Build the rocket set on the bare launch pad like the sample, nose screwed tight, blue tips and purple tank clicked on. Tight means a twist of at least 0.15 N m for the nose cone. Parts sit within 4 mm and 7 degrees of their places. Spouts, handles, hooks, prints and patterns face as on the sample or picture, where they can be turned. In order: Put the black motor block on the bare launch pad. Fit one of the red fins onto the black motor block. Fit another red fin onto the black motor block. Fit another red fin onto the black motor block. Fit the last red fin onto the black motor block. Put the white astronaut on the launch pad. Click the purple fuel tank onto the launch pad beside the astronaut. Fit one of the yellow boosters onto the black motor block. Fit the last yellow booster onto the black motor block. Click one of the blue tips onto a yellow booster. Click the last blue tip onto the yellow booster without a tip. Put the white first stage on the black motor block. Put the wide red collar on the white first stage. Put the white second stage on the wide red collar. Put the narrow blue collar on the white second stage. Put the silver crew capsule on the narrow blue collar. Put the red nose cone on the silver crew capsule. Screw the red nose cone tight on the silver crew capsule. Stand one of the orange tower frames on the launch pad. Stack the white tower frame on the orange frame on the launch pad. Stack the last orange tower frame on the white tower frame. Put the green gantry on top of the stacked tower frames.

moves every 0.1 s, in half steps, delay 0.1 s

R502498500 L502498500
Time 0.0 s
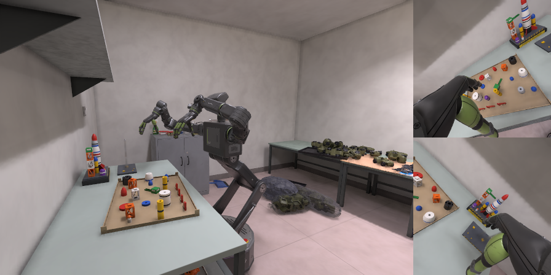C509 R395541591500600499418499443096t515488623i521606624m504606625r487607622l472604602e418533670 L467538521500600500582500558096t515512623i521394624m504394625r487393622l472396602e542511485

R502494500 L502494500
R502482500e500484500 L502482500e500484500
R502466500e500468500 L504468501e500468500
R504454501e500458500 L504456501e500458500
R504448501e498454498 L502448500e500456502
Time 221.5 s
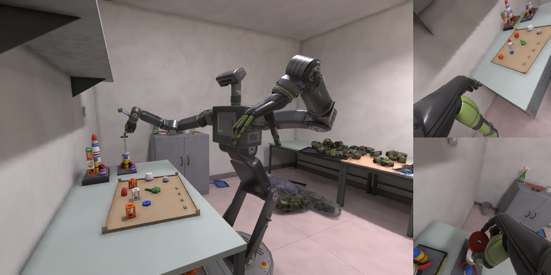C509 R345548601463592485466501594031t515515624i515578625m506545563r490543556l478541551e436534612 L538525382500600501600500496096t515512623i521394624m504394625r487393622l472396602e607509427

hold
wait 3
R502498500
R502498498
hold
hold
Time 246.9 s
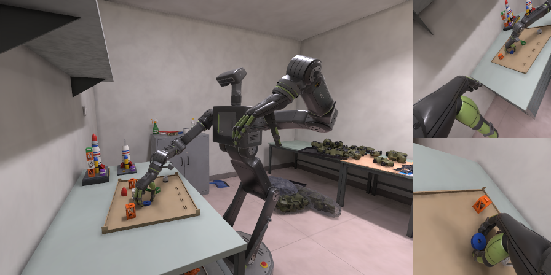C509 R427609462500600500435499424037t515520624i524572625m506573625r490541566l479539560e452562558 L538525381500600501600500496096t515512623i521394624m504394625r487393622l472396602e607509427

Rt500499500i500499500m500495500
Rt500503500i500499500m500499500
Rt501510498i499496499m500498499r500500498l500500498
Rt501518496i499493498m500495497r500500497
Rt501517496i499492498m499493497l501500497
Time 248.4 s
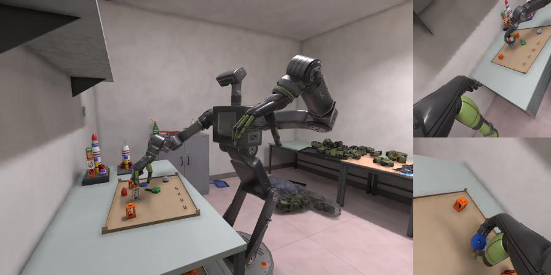C509 R419589476499600499428499431033t515522624i524570625m506570625r490541557l479540552e444557569 L538525381500600501600500496096t515512623i521394624m504394625r487393622l472396602e607509427

R447464589502520500500
R447466591500520500500
R447468591500518500500r500502499l500501500
R446468593502520500500e487476563
R447466591500520498500
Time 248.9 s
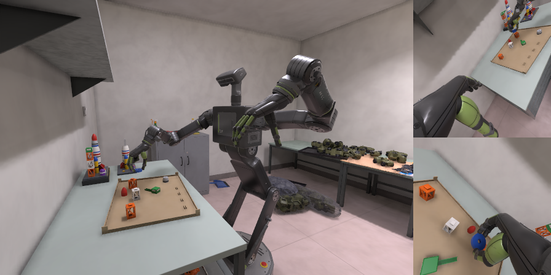C509 R404579500498600499416498445033t515522624i524570625m506570625r490542556l478541551e439553587 L538525381500600501600500496096t515512623i521394624m504394625r487393622l472396602e607509427

R445466591500520500500
R445468591500518500500
R447466591500518500500
R447466591500520500500
R447466591502520500500
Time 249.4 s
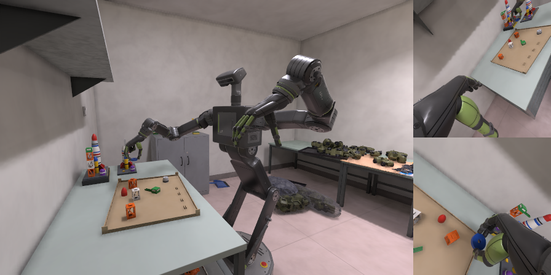C509 R388569528499600499407498463033t515522624i524570625m506570625r490543556l478542551e438545606 L538525381500600501600500496096t515512623i521394624m504394625r487393622l472396602e607509427

R447468591502520500500
R445468591500520500500
R447468591500520500500e504468540
R447466591500520500500
R447466591500518502500
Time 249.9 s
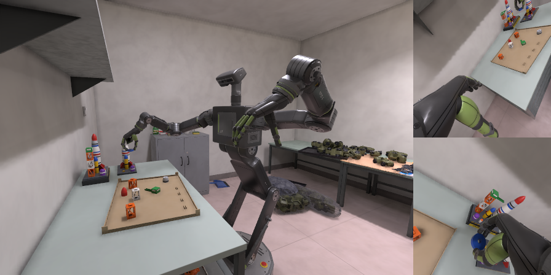C509 R373560553499600500402499482033t515522624i524570625m506570625r490543556l478542551e439537618 L538525381500600501600500496096t515512623i521394624m504394625r487393622l472396602e607509427

R447466591500518502500
R447466589500520500500
R447466589502520500500
R447466591502520500500
R447470589500520502500
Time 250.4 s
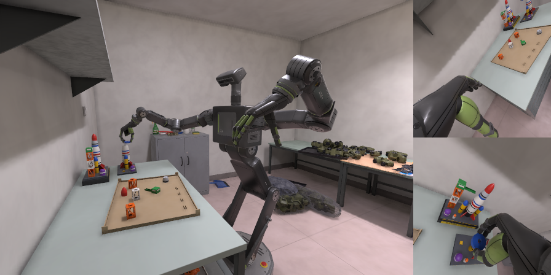C509 R360552575499600500400499498033t515522624i524570625m506570625r490543556l478542551e440532621 L538525382500600501600500496096t515512623i521394624m504394625r487393622l472396602e607509427

R447476587500518502500
R453486580502516500500
R462494566502514500500
R474500546502512502500
R484502529
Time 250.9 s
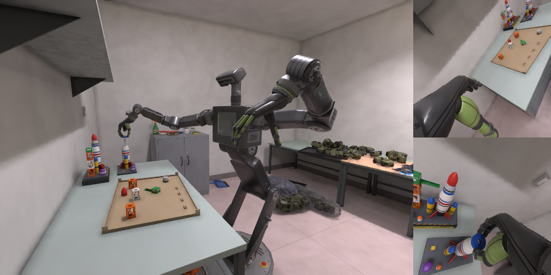C509 R346547598499600500401499515033t515522624i524570625m506570625r490543556l478542551e437528619 L538525382500600501600500496096t515512623i521394624m504394625r487393622l472396602e607509427

R493502515
R499498504500502500500
Rt500517497
hold
hold
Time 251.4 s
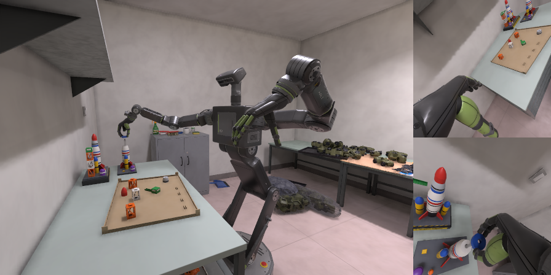C509 R344548602499600500402499519033t514522624i524570625m506570625r490543556l478542551e437527618 L538525382500600501600500496096t515512623i521394624m504394625r487393622l472396602e607509427

hold
R504498501
R504498499
hold
hold
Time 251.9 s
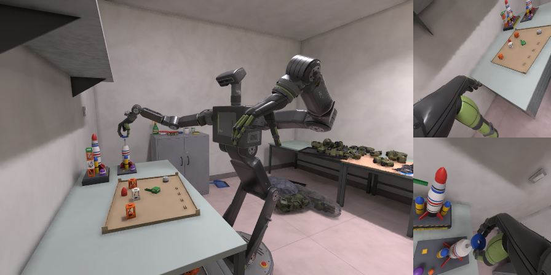C509 R344548601499600500402499518033t514522625i524569625m506570625r490543556l478542551e437527618 L538525382500600501600500496096t515512623i521394624m504394625r487393622l472396602e607509427

hold
R502502502
R502506502498500500500t503517496
R502508502
R502508500498500502500
R502508500
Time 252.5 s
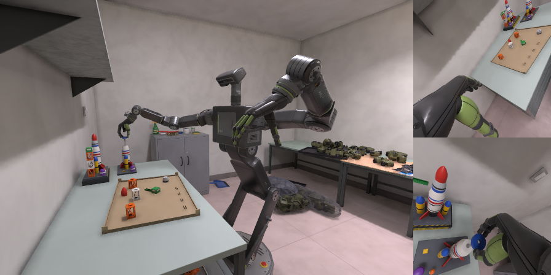C509 R344550601499600499402499518033t515522625i524569625m506569625r490543556l478542551e437528618 L538525382500600501600500496096t515512623i521394624m504394625r487393622l472396602e607509427

R502508502
R502506502
R502504500
hold
hold
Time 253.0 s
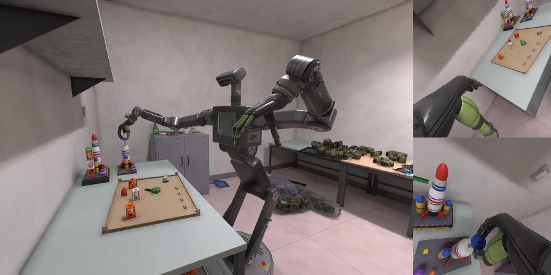C509 R344552601498600499402499519033t515522625i524569625m506569625r490543556l478542551e438529619 L538525382500600501600500496096t515512623i521394624m504394625r487393622l472396602e607509427

hold
R502506500
R502518502
R502532502
R502542500
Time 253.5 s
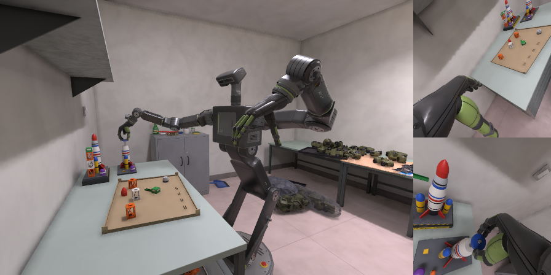C509 R344555601498600499402499519033t515522625i524569625m506569625r490543556l478542551e438530619 L538525382500600501600500496096t515512623i521394624m504394625r487393622l472396602e607509427

R502540500
R502532500
R502518500e501500504
R502508500
hold
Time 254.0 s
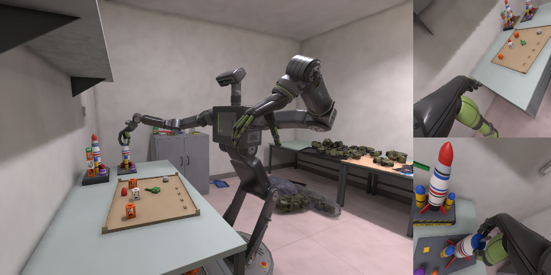C509 R344564601498600499402499519033t515522625i524569625m506569625r490543556l478542551e440533621 L538525382500600501600500496096t515512623i521394624m504394625r487393622l472396602e607509427

hold
Rt501513497i499493498m500495498
Rt500504499i500498499m500498499
Rt500499500i500501500m500501500
Rt500497500i500503500m500503500
Rt500495500i500505500m500505500
Rt500492500i500509500m500509500r500498503l501498502
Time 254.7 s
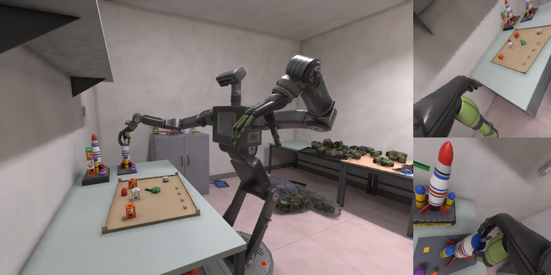C509 R344564601498600499402499519038t515519624i524572625m506572625r490543556l478542551e440532621 L538525382500600501600500496096t515512623i521394624m504394625r487393622l472396602e607509427

Rt500495500i500507500m500507500r500499503l500499503
Rt500498500r500498506l500498505
Rt500501500r500499504
Rl500500502
R502490500t500501500i500499500m500499500r500500502l501500502
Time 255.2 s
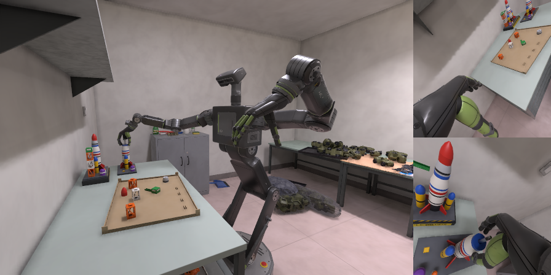C509 R344564601498600499402499518051t515514624i524580625m506580625r490541562l478539556e440532621 L538525382500600501600500496096t515512623i521394624m504394625r487393622l472396602e607509427

R504480501500498500500r500500502
R506466493500494500500r500500502
R510452482500490500500r500500502l500500502
R517452469500482500500
R523460458500474500500
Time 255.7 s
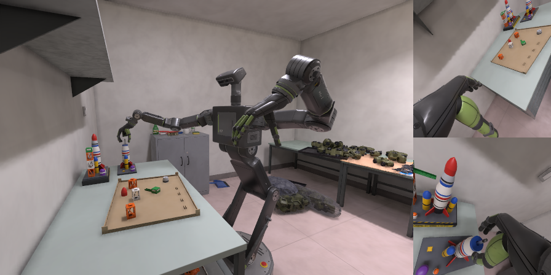C509 R346555597498600499401499510050t515514624i524579625m506579625r490541565l478539559e439530621 L538525382500600501600500496096t515512623i521394624m504394625r487393622l472396602e607509427

R527478450500468500500r500499501
R532500445500466500500
R536522444498466498500
R540534445498464498500
R544540444500464500500
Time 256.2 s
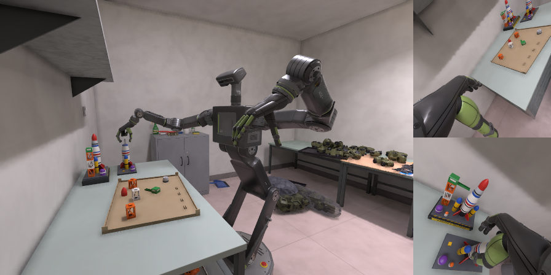C509 R353556583499600499402499481050t515514624i524579625m506579625r490540566l478539559e440532623 L538525382500600501600500496096t515512623i521394624m504394625r487393622l472396602e607509427

R548540445500464500500
R554540446498464500500
R560540447498464500500
R568540449500464500500
R574540448500464500500e514502521
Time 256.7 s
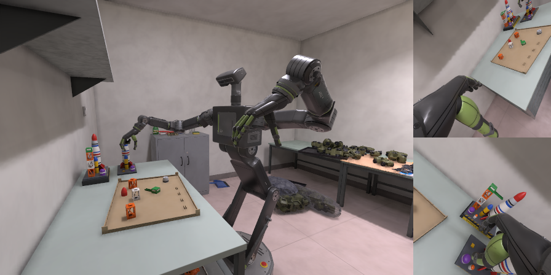C509 R367568567499600499414499449050t515514624i524579625m506579625r490540566l478539559e444536628 L538525382500600501600500496096t515512623i521394624m504394625r487393622l472396602e607509427

R577540451500466500500
R581538453498466500500
R585538456498466498500
R586536458500468498500
R590536459500470500500
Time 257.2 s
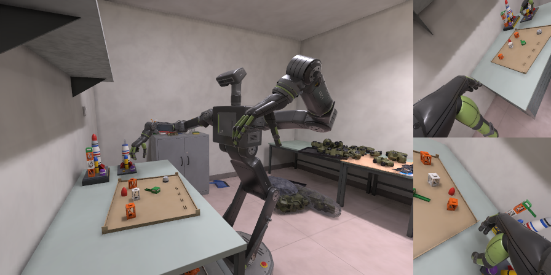C509 R392580552499600500438499422050t515514624i524579625m506579625r490540566l478539559e449538634 L538525381500600501600500496096t515512623i521394624m504394625r487393622l472396602e607509427

R592534462498470500500
R591532464498470500500
R591532466500470500500
R593532466500472500500
R595532466500472498500
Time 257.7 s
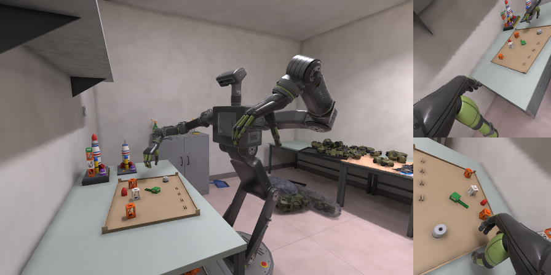C509 R414589542499600500460499408050t515514624i524579625m506579625r490540566l478539559e451540635 L538525381500600501600500496096t515512623i521394624m504394625r487393622l472396602e607509427

R588530469500474498500
R577526473500478500500
R559518479500482500500
R541512488500488500500
R524506495498494500500
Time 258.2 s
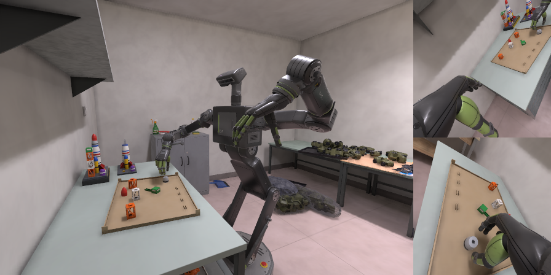C509 R436597534499600500481500402050t515514624i524579625m506579625r490540566l478539559e453547632 L538525381500600501600500496096t515512623i521394624m504394625r487393622l472396602e607509427

hold
hold
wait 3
R499500504
hold
hold
